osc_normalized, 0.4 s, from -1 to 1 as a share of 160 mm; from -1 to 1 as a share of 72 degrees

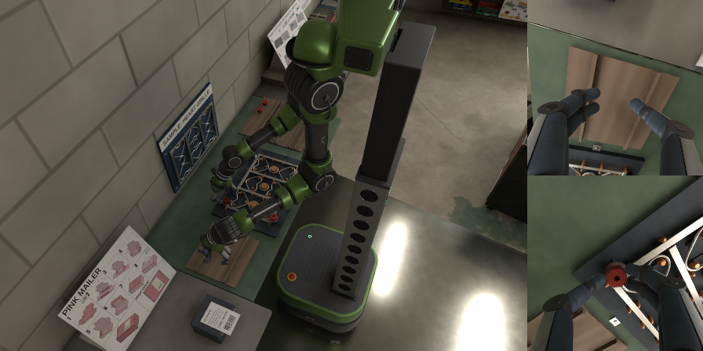R 447 186 853, 0 -6 -100, -51 -86 5, 27, tips 0 -22 145, 12 22 147, -12 23 146. L 334 459 879, 0 0 -100, 99 17 0, 41, tips 0 30 145, 12 -29 147, -12 -29 147. Base. Camera -174 1029 2211, 29 -58 -76, -91 -42 -4

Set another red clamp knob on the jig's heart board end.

[0.033, -0.148, 0.044, 0.000, 0.000, -0.018, 0.34, 0.000, -0.039, 0.000, 0.000, 0.033, -0.003, 0.000, 0.029, 0.003, 0.000, 0.000, 0.000, 0.000, 0.000, 0.000, 0.34, 0.000, 0.000, 0.000, 0.000, 0.000, 0.000, 0.000, 0.000, 0.000, 0.000, 0.000, 0.000]
